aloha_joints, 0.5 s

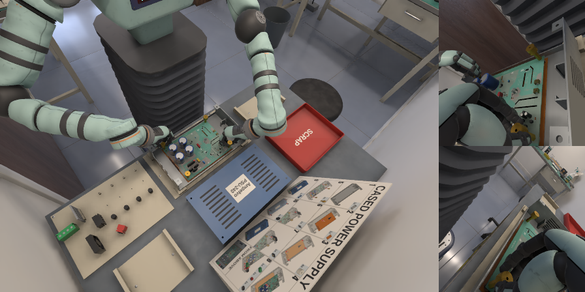R joints 15 56 -34 111 103 -74 -35, 329 -211 48, 0 -1 -100, 2 100 -1, 9, tips 12 28 104, 18 49 105, 3 49 105. L joints 70 0 -59 21 130 -102 -81, 470 -26 46, 0 -1 -100, 74 67 -1, 8, tips 15 -29 104, 17 -51 105, 3 -48 105. Torso joints 322. Base. Camera 699 -352 731, -31 37 -88, 66 75 8
[1.226, 0.002, -1.028, 0.362, 2.274, -1.781, -1.420, 0.10, 0.015, -0.029, 0.104, 0.017, -0.051, 0.105, 0.003, -0.048, 0.105, 0.267, 0.977, -0.594, 1.946, 1.793, -1.297, -0.616, 0.11, 0.012, 0.028, 0.104, 0.018, 0.049, 0.105, 0.003, 0.049, 0.105, 0.322, 0.000, 0.000, 0.000]

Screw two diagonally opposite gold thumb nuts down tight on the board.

[1.282, -0.089, -1.007, 0.164, 2.285, -1.842, -1.527, 0.00, 0.013, -0.042, 0.100, 0.017, -0.040, 0.101, 0.003, -0.045, 0.103, 0.234, 0.981, -0.576, 1.972, 1.740, -1.247, -0.559, 0.00, 0.015, 0.036, 0.102, 0.017, 0.044, 0.103, 0.004, 0.046, 0.103, 0.322, 0.000, 0.000, 0.000]
